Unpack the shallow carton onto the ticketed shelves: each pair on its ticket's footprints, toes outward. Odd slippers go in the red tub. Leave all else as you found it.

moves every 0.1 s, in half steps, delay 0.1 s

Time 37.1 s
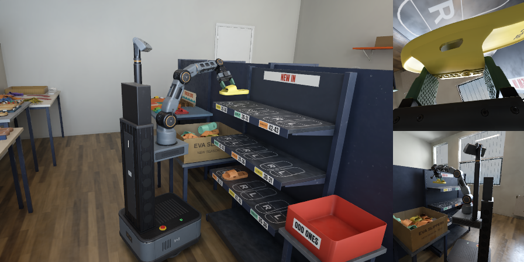C516 R560546722541577451589480541069e476527695

R500500502
hold
R500500502
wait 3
R504520502
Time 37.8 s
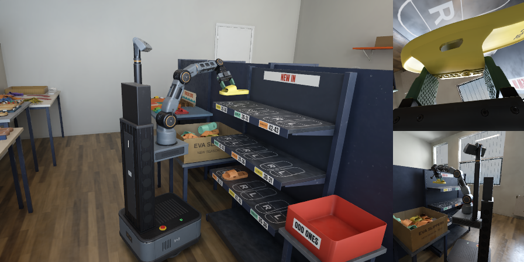C516 R560546722541577451589480541069e476527696

R508544504
R512554504
R510550504500502502500
R506540504
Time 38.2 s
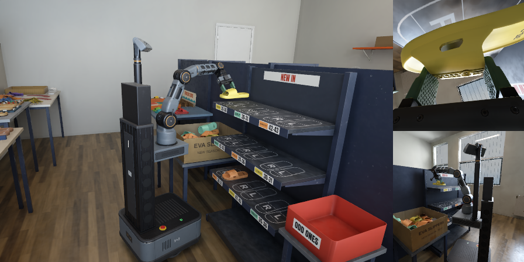C516 R562553723541577450589480541069e476527696

R502530502500500500500
R500520500
R500514500500500500522
R500508500
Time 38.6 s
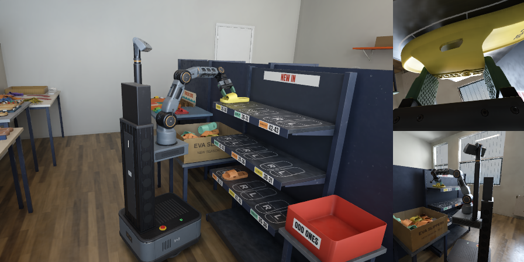C516 R562561723540577450589480541069e476527696

hold
hold
hold
hold
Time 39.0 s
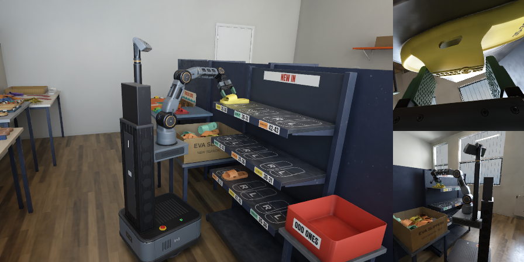C516 R562562723539577450589481541081e476527696

hold
hold
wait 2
R488478514
R476456534502498498500
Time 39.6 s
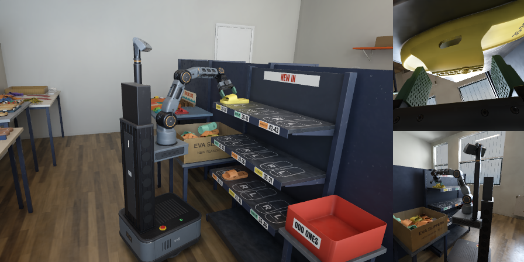C516 R562561723539577450589481540091e476527696

R467456564508496492500
R467474588516496486500
R471506610528494478500
R475538624538492474492
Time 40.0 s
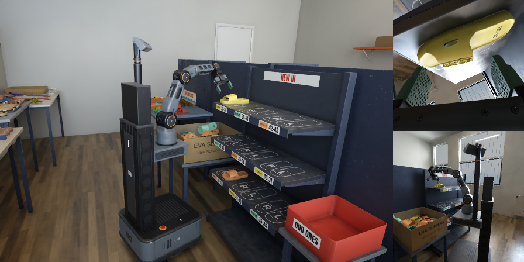C516 R556554739547578458586470541091e474528699

R475558626544492474500
R477570622548492476500
R475576616552490480500
R475580612554488484500
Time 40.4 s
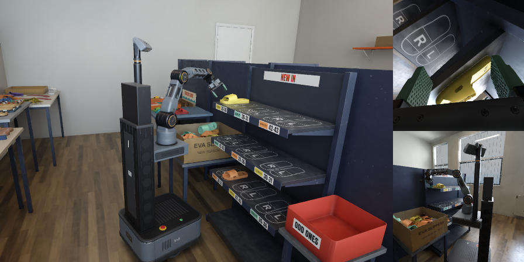C516 R550567765563576486576442531085e470528703

R473582610556488487500
R473584610556486493500
R471582608556482499500
R469582606556480505500
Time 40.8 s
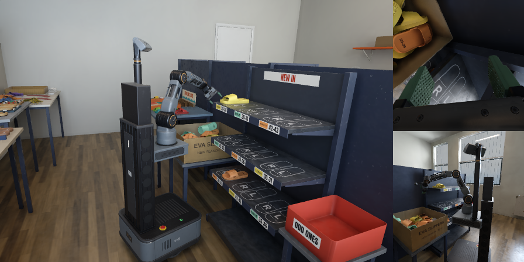C516 R545584789569569521569428510083e469529706

R467582606554476513500
R465582606552472522500
R461586600546470528500
R457590594540468534500
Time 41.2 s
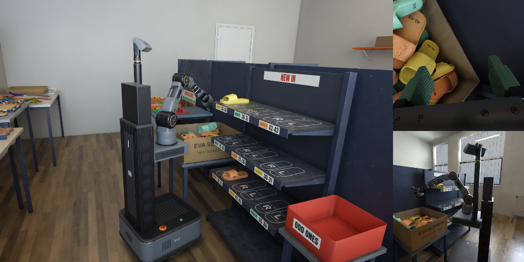C516 R537601812555561557576436495083e472534715

R459592582532468534500
R461596570524470534500
R465602556516474532500
R470608548512478526500
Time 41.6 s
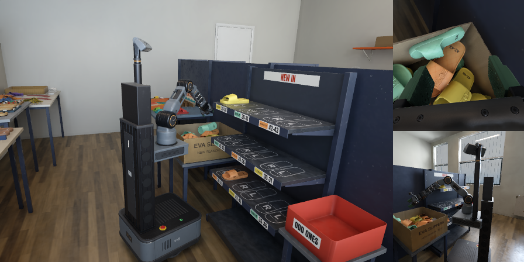C516 R528621829526556579590457501083e479546726

R480612538510484518500
R486614530508490514500
R492608522
R496594516502498504500
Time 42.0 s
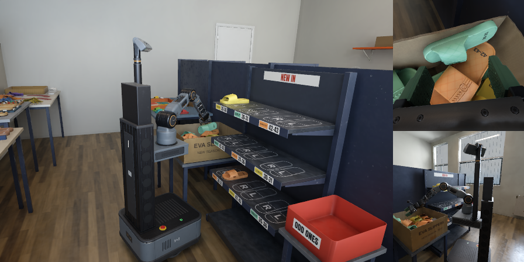C516 R524644837511553584595468508083e485563736

R500568518502498502500
R502540520
R502518512
hold
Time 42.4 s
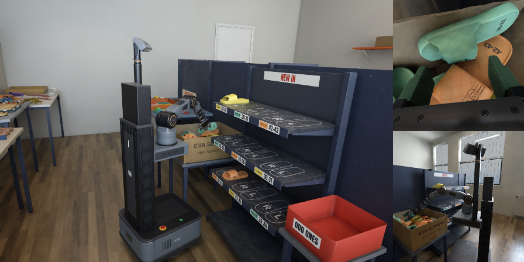C516 R524657841509552585595469509083e487577741

hold
hold
hold
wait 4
R504508512498500500500
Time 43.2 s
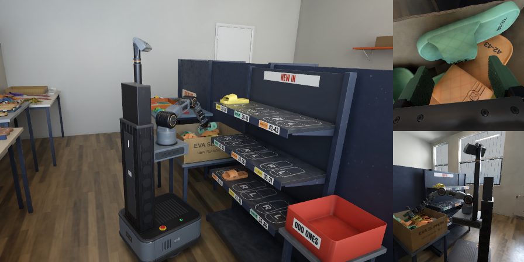C516 R524657841509552585595469509083e487578742

R506518524
R508526530498500500500
R508524532498500500500
R506520528
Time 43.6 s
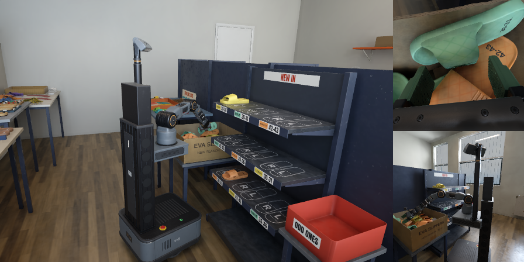C516 R525661846509554584595469509083e488585743

R502516524
R500510518
R500506512
hold
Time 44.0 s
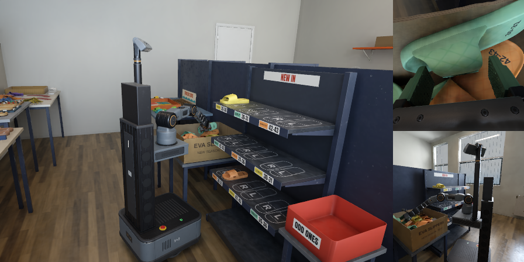C516 R526664851509554584595469509083e487594745

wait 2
R500500500500500500460
R500500500500500500460
R500500500500500500460
hold
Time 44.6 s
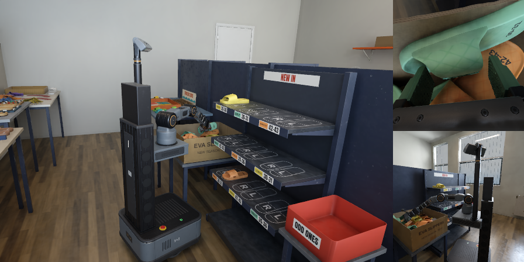C516 R526665852509554584595469509083e487595745

R502500500500500500460
R500500500500500500460
R500500500500500500490
R500500500500500500490
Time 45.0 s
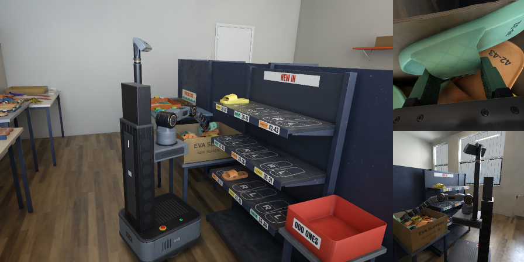C516 R526665852509554584595469509062e487595745

R500496500500500500490
R500478498
R500456494
R500438492
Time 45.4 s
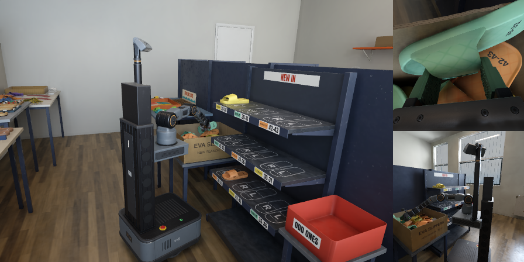C516 R526662851509554584595469509062e487594745

R500434492
R498456494
hold
R500500500
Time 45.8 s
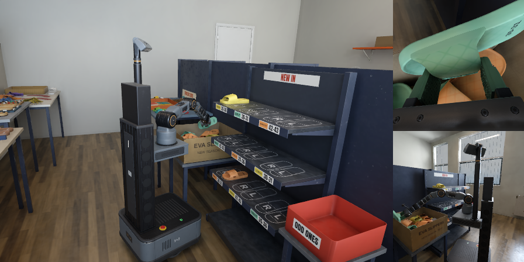C516 R526651850509554584595469509062e487582743

hold
R502494500
R502472498
R502444494500498500500
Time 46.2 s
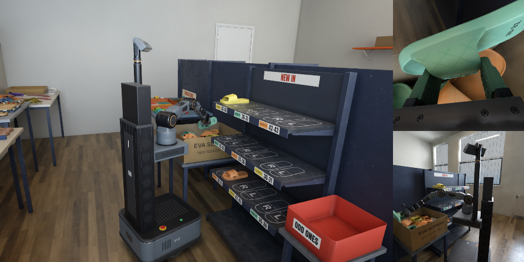C516 R526650850509554584595469509062e487582743

R504422486
R510412476500496498500
R516400464500492496500
R520392450500490496500
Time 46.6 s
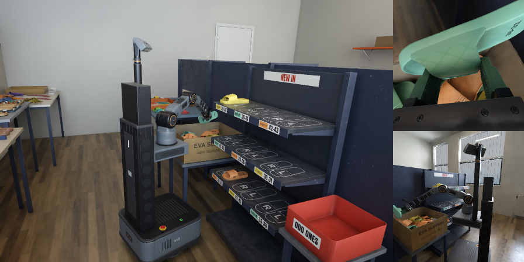C516 R527633846508554584594468512062e486570739

R523392438500490494500
R527394428500492494500
R531402420500492494500
R533408414498492494500
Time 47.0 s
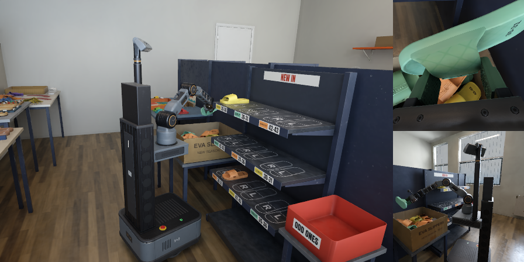C516 R533610832504553584592465518062e486552728

R535412408498494494500
R537414406498496494500
R535418402498496494500
R531420400498496496500
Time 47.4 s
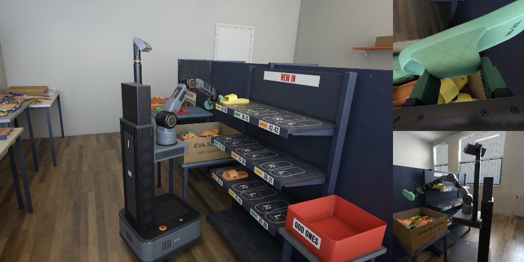C516 R540591812504554584589461522062e484539713

R527418396496496496500
R523418396494498496500
R519420396492498496500
R515420394490498494500
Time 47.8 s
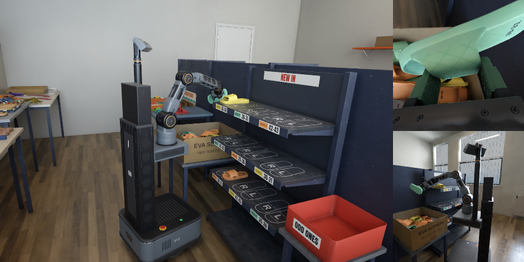C516 R545574790503557582588459525062e479530699

R515420392486500492500
R515422390484502490500
R517424390482504490500
R519428386478506488500
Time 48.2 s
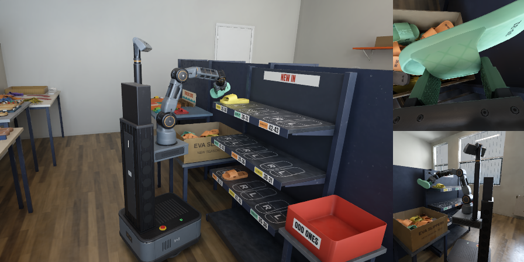C516 R548557767507564576585456529062e472524688

R525434384474510486500
R529438382472512484500
R531442378472516486500
R533446376470520486500
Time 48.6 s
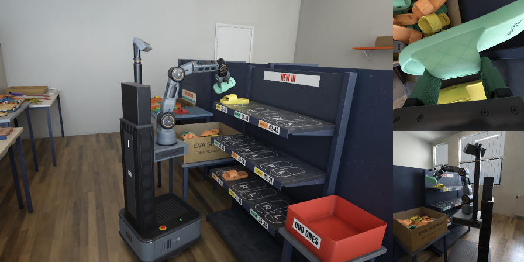C516 R553543742519576562583453532062e467522682

R539454376468522484500
R549466376466522484500
R555478373464522484500
R559488371464520486500
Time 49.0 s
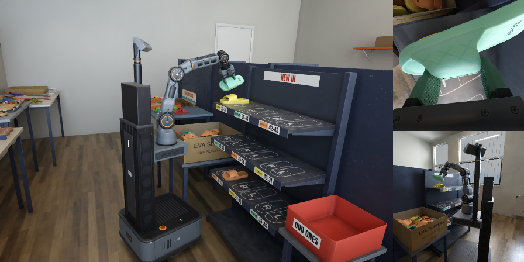C516 R562534715536585538582452530062e466522679

R557492369462520486500
R557496367460520488500
R553502368460518490500
R553508368460516492500
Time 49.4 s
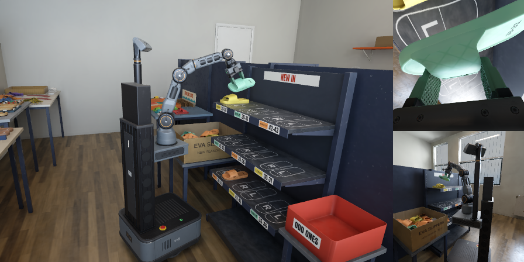C516 R574533687547588508582453532062e472523678

R553510368460514494500
R553514370458512496500
R551522370458510496500
R551526374460510498500
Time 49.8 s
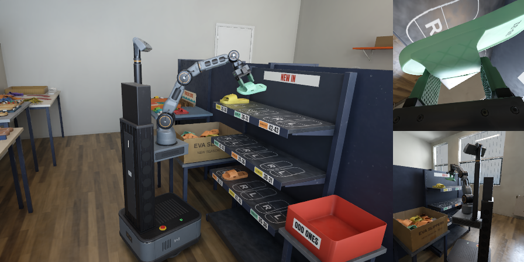C516 R585535659549584477584460537062e481526674

R549532384464508500500
R545538402468504500500
R535542438478502500500
R524542472488500500500
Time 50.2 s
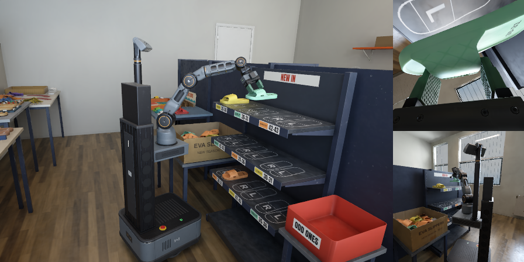C516 R594542636548576455586470541062e490531670

R516528494
hold
hold
hold
R500500500
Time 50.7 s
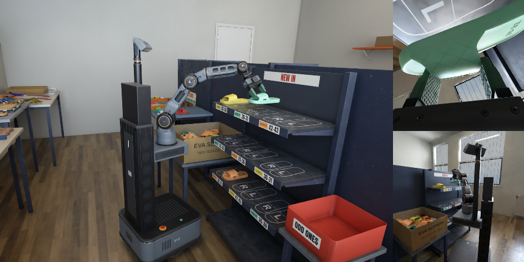C516 R596547634548574453586471542062e492532669

hold
R500510500
R502530502500502498500
R502546502
R502554504
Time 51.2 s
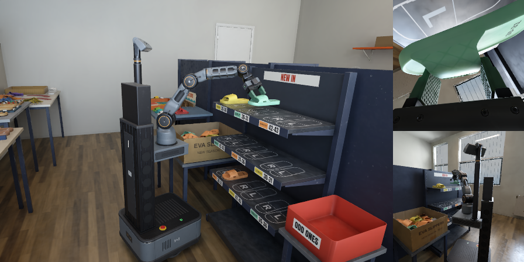C516 R597552634548574453586471541062e491532670

R502552502
R502542502
R500528500
R500518500
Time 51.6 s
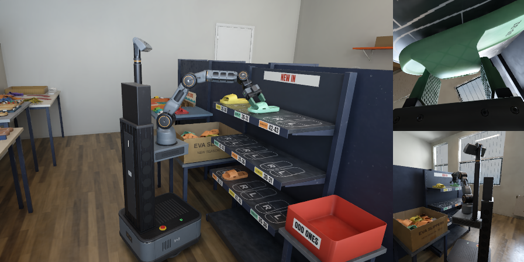C516 R597562635548574453586471541062e490531670

R500512500500500500522
hold
hold
hold
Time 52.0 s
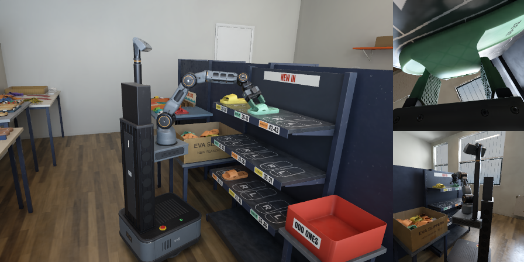C516 R597564635548574453586471541063e489531670

hold
hold
hold
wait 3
R486480512
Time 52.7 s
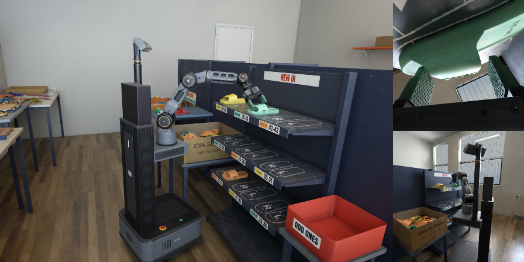C516 R597564635548574453586471541084e489531670

R472458526
R460442544
R457442558502500500500
R455454586508500500500
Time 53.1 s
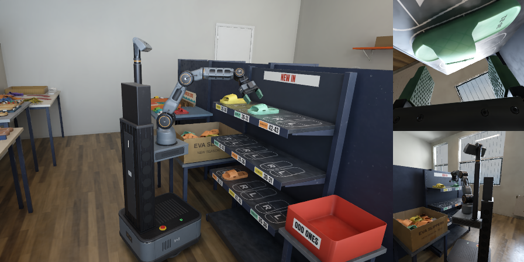C516 R591555642548574453586470542084e484528672

R453468610514498500510
R449480622516496502500
R447484624516496502500
R445490627518494502500
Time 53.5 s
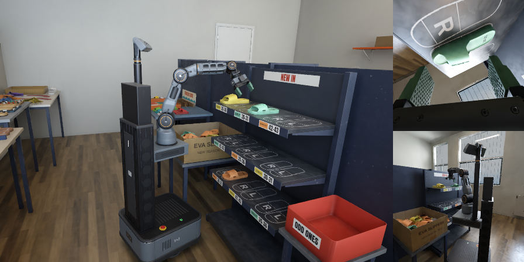C516 R580548665549578461585467540084e474524677

R443496625518494502500
R443498625518494504500
R443502627520496504500
R447508626520494506500
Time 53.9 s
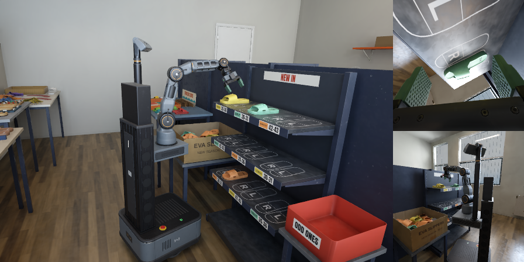C516 R568546692549583473584463539094e465522680

R447512626520494508500
R451520628520494508500
R457528630522492510500
R461536630520490512500
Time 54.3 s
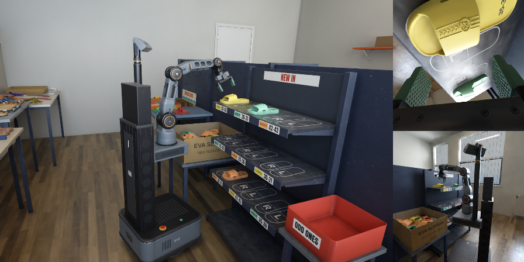C516 R556549719546588487584461537094e462521682

R465544630518490512500
R469552628516488512500
R473560626516486510500
R477568622514484508500
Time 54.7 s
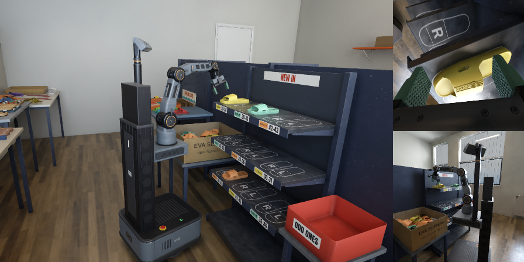C516 R549559746539592501585464539094e466523689

R477574620512482508500
R479578616510480506500
R477582612510480502500
R475586608510476500500
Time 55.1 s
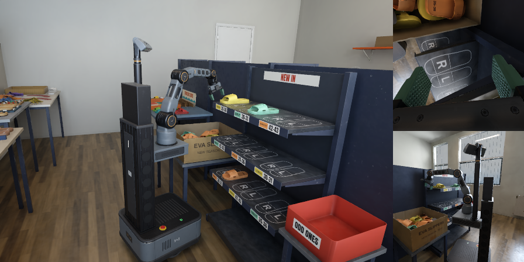C516 R544574771534593513581464547094e471527699

R475590604510474500500
R473592602508472498500
R469592602508472498500
R467594600510472498500
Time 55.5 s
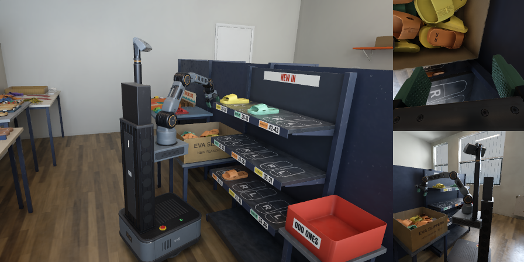C516 R538593793531592524570461560094e475533710

R467596596512472498500
R465598590512474498500
R465604586512476498500
R471610576510480498500
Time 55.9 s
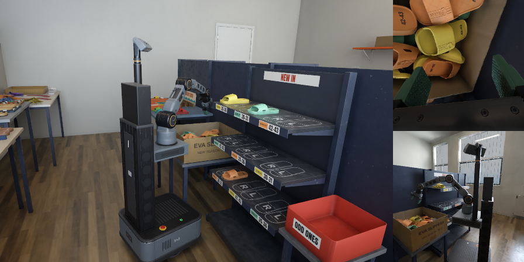C516 R530613813526589537557455569094e477542723

R477618564508484498500
R482624550508488500500
R488628538506490500500
R494622524
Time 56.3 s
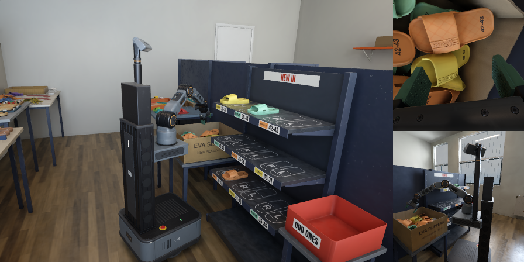C516 R525638826522587544549451572094e480556734

R498610516
R502584514502498500500
R504558514
R504530508502500500500
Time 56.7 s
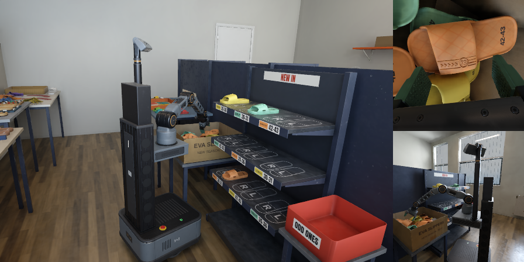C516 R525659830521586545547450573094e482570741

hold
R502500500
hold
R502504502
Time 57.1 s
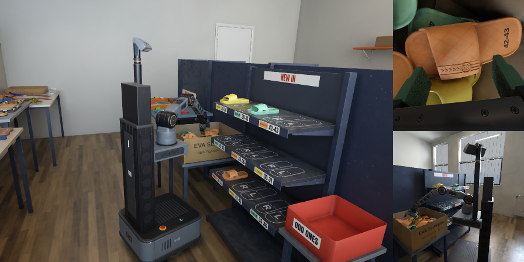C516 R525661830522586546548450572094e483574743

R502516508
R506532514500498502500
R508538518
R508534516
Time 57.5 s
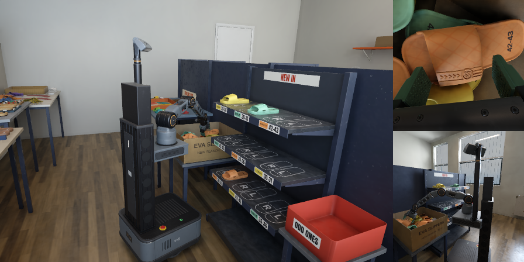C516 R526666833520586546547450573094e484579744

R504524514
R502518510
R502510504
hold
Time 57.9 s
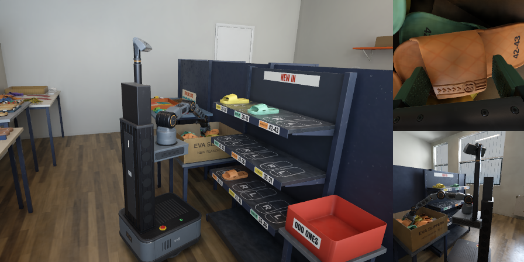C516 R527671835520586546547450573094e484587745

hold
R500498500500500500460
R500498500500500500460
R500500500500500500460
R500500500500500500460
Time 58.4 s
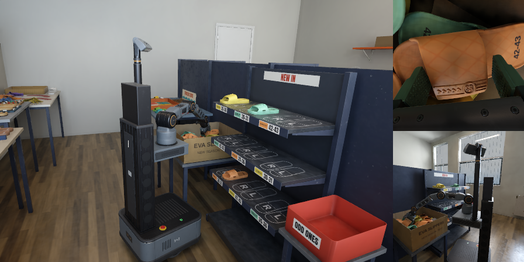C516 R527671835520586546547450573091e485588745

R500500500500500500460
R500500500500500500490
R500496500500500500490
R500476498500500500490
